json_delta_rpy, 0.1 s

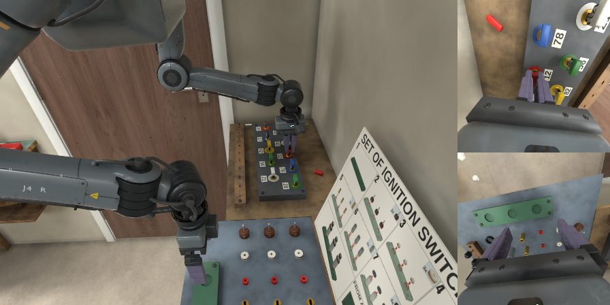R 90 -236 108, 0 0 -100, 0 100 0, 94. L 349 231 37, 0 0 -100, -100 1 0, 11. Base. Camera 211 -603 652, -8 80 -59, 99 2 -10

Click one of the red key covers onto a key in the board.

{"left": {"position": {"x": -0.4, "y": 0.2, "z": -0.6}, "grip": 0.00}}
